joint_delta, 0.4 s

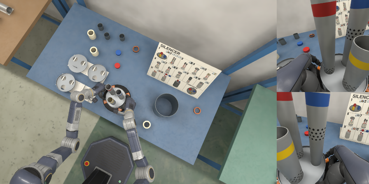R joints 8 39 -55 69 22 -47 57, 586 76 70, 1 51 -86, 100 -1 0, 50, tips 12 2 124, 12 92 126, 6 44 66, -10 42 58, -21 41 53. L joints 10 26 6 76 31 -71 -9, 586 197 73, 0 -48 -88, -100 0 0, 52, tips 11 -2 124, 12 -92 125, 6 -45 63, -10 -43 56, -22 -41 51. Torso joints 589. Base. Camera 494 -79 1260, 16 7 -98, 45 -89 1

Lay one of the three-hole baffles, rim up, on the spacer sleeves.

R499498500500501504501485t502505501i501496501m500500500r500500499l500500500 L500499499499504498497497t502500500i501502500m500500501r500501501l500500501 B500500500
